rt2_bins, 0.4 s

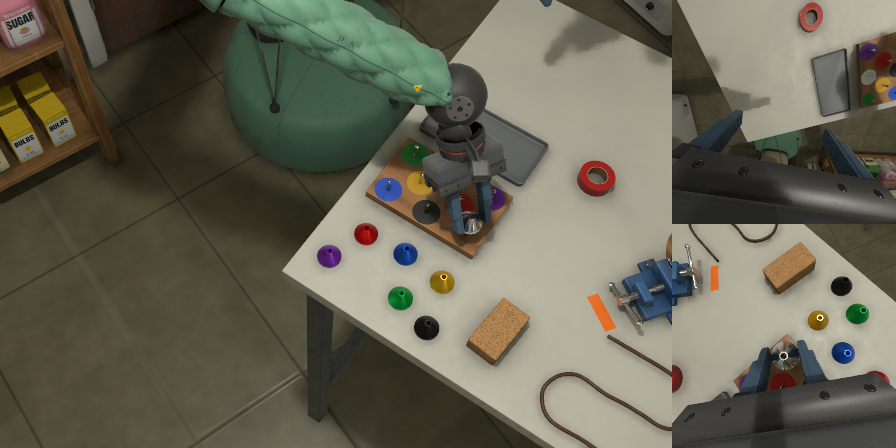R 904 -186 73, 50 0 -87, 0 -100 0, 37. L 699 91 252, 0 0 -100, 0 -100 0, 110. Camera 1366 -672 1202, -42 23 -88, 44 90 3

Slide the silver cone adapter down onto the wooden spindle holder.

0 128 129 125 128 128 128 192 128 128 128 128 128 128 0
